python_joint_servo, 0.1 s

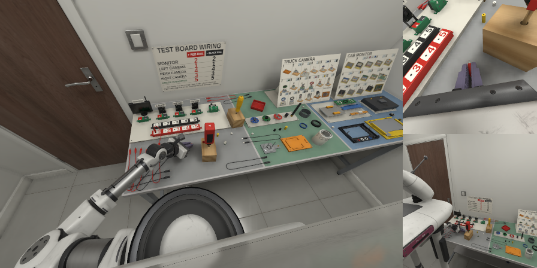R joints -88 71 114 127 -74 -32 -162, 663 -34 23, 47 -64 -61, -81 -59 -1, 8. Torso joints 671. Base. Head -11 52. Camera 244 -15 655, 60 -12 -79, -20 -98 0
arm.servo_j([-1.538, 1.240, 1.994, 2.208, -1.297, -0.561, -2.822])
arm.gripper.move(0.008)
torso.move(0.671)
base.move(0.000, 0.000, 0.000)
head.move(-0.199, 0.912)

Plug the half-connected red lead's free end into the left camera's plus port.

arm.servo_j([-1.486, 1.333, 1.885, 2.231, -1.444, -0.656, -2.791])
arm.gripper.move(0.000)
head.move(-0.198, 0.911)
